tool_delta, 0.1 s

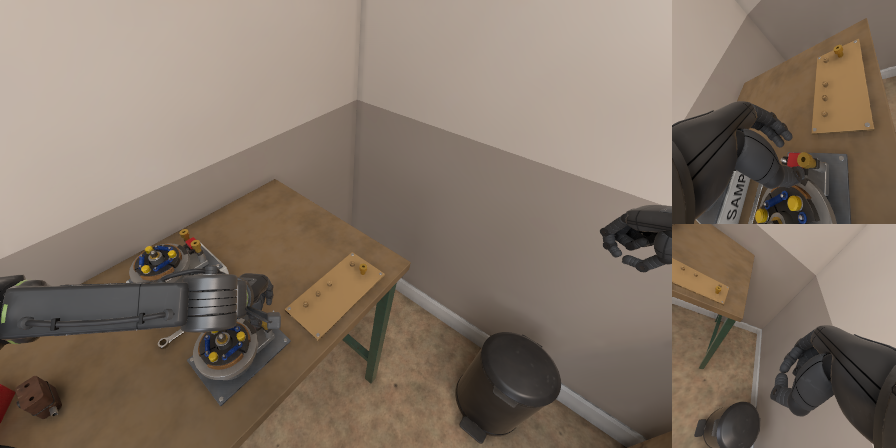R 415 350 298, 0 100 0, -34 0 94, 0, tips 15 32 90, 16 47 92, 5 37 62, -8 34 55, -18 33 50. L -141 524 321, 0 100 0, -10 0 -99, 34, tips 13 -16 105, 20 -62 105, 5 -62 106, -8 -34 55, -18 -33 50. Base. Camera 641, 0 68 73, 100 0 0

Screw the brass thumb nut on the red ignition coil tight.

R500500500500500500500t500500500i500500500m500500500l500500500 L500500500500500500492t500493499i500505499m500505499r500500499l500500500 B500500500
